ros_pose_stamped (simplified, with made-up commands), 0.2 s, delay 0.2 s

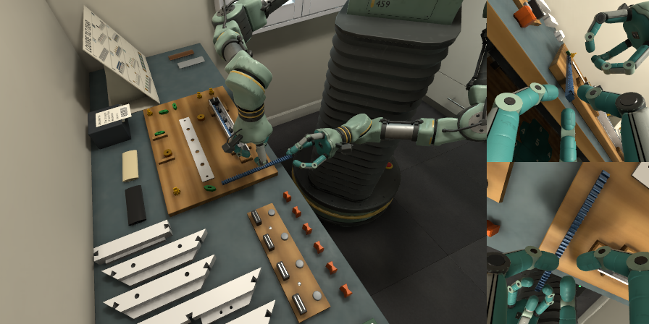R 583 -221 834, 0 0 -100, -65 -76 0, 23, tips 0 -20 133, 17 10 132, -17 9 132. L 492 -139 781, 78 -63 0, -1 0 100, 26, tips 0 21 146, 19 -11 146, -18 -10 146. Base. Camera 986 5 1368, -54 -35 -77, -46 88 -8
right_pose: {position: {x: 0.5829, y: -0.2213, z: 0.8339}, orientation: {x: -0.938, y: 0.347, z: 0.001, w: 0.001}}
right_gripper: {position: 0.0230}
right_thumb: {thumb_x: 0.0000, thumb_y: -0.0196, thumb_z: 0.1328}
right_index: {index_x: 0.0170, index_y: 0.0096, index_z: 0.1323}
right_middle: {middle_x: -0.0169, middle_y: 0.0095, middle_z: 0.1324}
left_pose: {position: {x: 0.4916, y: -0.1391, z: 0.7812}, orientation: {x: 0.638, y: 0.304, z: 0.308, w: 0.638}}
left_gripper: {position: 0.0264}
left_thumb: {thumb_x: 0.0000, thumb_y: 0.0213, thumb_z: 0.1465}
left_index: {index_x: 0.0185, index_y: -0.0107, index_z: 0.1465}
left_middle: {middle_x: -0.0183, middle_y: -0.0102, middle_z: 0.1463}
base: {forward: 0.0000, left: 0.0000, turn_left: 0.000}

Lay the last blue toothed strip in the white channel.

right_pose: {position: {x: 0.5828, y: -0.2213, z: 0.8339}, orientation: {x: -0.938, y: 0.347, z: 0.000, w: 0.001}}
right_gripper: {position: 0.0232}
right_thumb: {thumb_x: 0.0000, thumb_y: -0.0195, thumb_z: 0.1329}
right_index: {index_x: 0.0172, index_y: 0.0098, index_z: 0.1324}
right_middle: {middle_x: -0.0171, middle_y: 0.0097, middle_z: 0.1326}
left_pose: {position: {x: 0.5049, y: -0.1496, z: 0.7810}, orientation: {x: 0.638, y: 0.304, z: 0.308, w: 0.637}}
left_gripper: {position: 0.0263}
left_thumb: {thumb_x: 0.0000, thumb_y: 0.0214, thumb_z: 0.1465}
left_index: {index_x: 0.0191, index_y: -0.0107, index_z: 0.1466}
left_middle: {middle_x: -0.0181, middle_y: -0.0102, middle_z: 0.1463}
base: {forward: -0.0002, left: -0.0001, turn_left: 0.001}
